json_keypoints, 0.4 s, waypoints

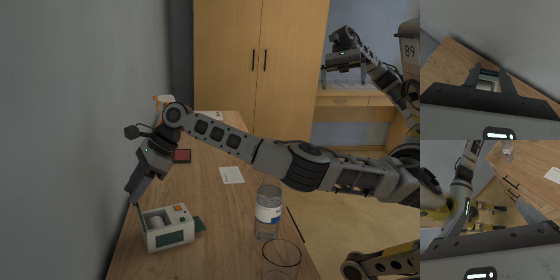R 321 -46 337, -35 65 -67, 94 25 -25, 110. L 517 675 155, 24 52 -82, 90 -43 0, 40. Camera -22 1011 537, 61 -69 -38, -75 -67 1
{"right": {"points": [363.0, -123.9, 417.8, 259.8, -62.0, 353.3, 381.5, -29.1, 321.4]}, "left": {"points": [488.1, 612.8, 253.7, 544.3, 662.3, 155.3, 490.0, 687.9, 155.5]}}

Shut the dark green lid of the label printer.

{"right": {"points": [362.8, -123.9, 417.9, 259.7, -62.0, 353.3, 381.4, -29.1, 321.4]}, "left": {"points": [469.0, 574.2, 253.3, 524.2, 622.6, 154.0, 471.6, 647.5, 153.9]}}
